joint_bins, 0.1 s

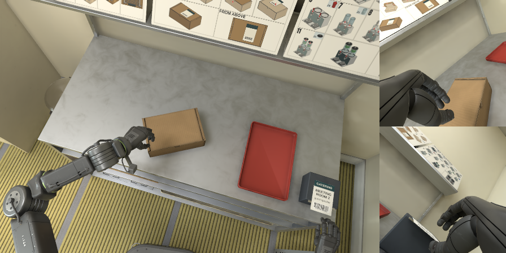R joints 133 143 -137 107 11 12 42, 380 -561 810, 83 -17 -54, 53 -11 84, 26, tips 13 20 104, 17 59 106, 4 59 105, -10 59 102, -23 61 92. L joints 69 43 -56 113 57 -67 45, 555 76 938, 15 -28 -95, -90 36 -24, 10, tips 13 -28 105, 18 -51 105, 3 -51 105, -11 -51 102, -23 -53 92. Torso joints 578. Base. Camera 256 -84 1829, 39 3 -92, 13 -99 2

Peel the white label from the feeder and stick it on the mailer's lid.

125 126 133 132 129 124 131 81 128 128 128 128 128 128 128 128 128 128 128 128 128 128 128 132 127 129 127 131 125 127 33 128 128 128 128 128 128 128 128 128 128 128 128 128 128 128 121 128 128 128
